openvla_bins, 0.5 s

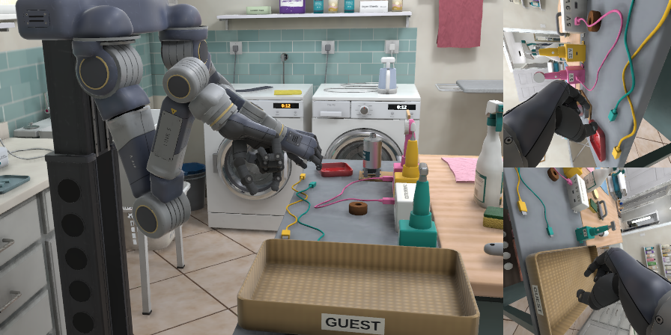R 22 33 1088, 20 97 -13, 90 -13 41, 16, tips 15 25 124, 15 69 125, 6 43 74, -10 40 66, -22 39 60. L 167 -4 1679, 39 50 77, -86 -12 50, 16, tips 15 -25 124, 15 -69 126, 7 -44 74, -10 -41 66, -21 -39 59. Base. Camera 517, -2 -96 -27

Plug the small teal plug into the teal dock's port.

128 128 128 128 128 128 42 128 128 128 128 128 128 128 128 128 128 128 128 128 128 128 126 134 130 128 127 128 41 128 128 128 128 128 128 128 128 128 128 128 128 128 128 128 128 128 128
